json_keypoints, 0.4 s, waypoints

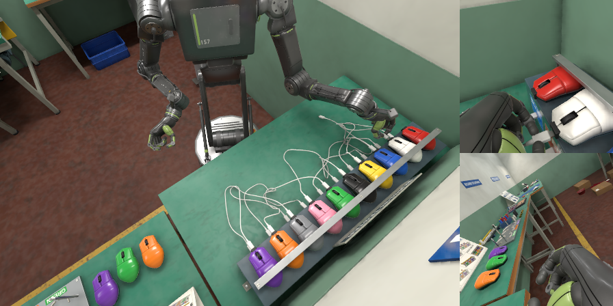R 409 -258 102, 92 16 -35, 17 -99 -1, 10, tips 18 29 106, 18 64 107, 6 43 74, -10 40 66, -22 39 60. L 452 594 100, 45 23 -86, 43 -90 -2, 2, tips 19 -34 107, 18 -57 108, 7 -45 63, -10 -43 56, -22 -42 51. Base. Camera 871 -1 855, -48 0 -87, 10 99 -5
{"right": {"points": [298.7, -277.1, 143.7, 406.9, -243.3, 101.6, 411.9, -272.4, 101.4], "thumb": [17.5, 29.2, 105.9], "index": [18.1, 64.0, 107.2], "middle": [6.0, 43.5, 74.4], "ring": [-9.8, 40.5, 66.1], "little": [-21.7, 39.2, 59.9]}, "left": {"points": [398.6, 566.1, 203.5, 456.9, 583.8, 99.5, 447.2, 604.1, 100.0], "thumb": [18.6, -33.6, 106.6], "index": [18.4, -57.3, 108.2], "middle": [6.7, -44.8, 62.7], "ring": [-10.5, -43.2, 55.8], "little": [-22.0, -41.9, 50.9]}, "base": [0.0, 0.0, 0.000]}

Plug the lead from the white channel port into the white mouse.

{"right": {"points": [298.3, -277.1, 143.6, 406.6, -243.2, 101.7, 411.6, -272.5, 101.5], "thumb": [17.5, 29.0, 106.0], "index": [18.0, 64.1, 107.2], "middle": [6.0, 43.5, 74.5], "ring": [-9.6, 40.5, 65.9], "little": [-21.2, 39.3, 59.5]}, "left": {"points": [399.8, 567.4, 204.1, 457.7, 586.3, 100.3, 449.2, 604.4, 100.7], "thumb": [19.5, -44.1, 102.1], "index": [20.9, -46.8, 101.7], "middle": [6.7, -44.1, 63.2], "ring": [-10.7, -42.9, 55.6], "little": [-21.4, -41.1, 51.2]}, "base": [-0.1, 0.2, 0.000]}
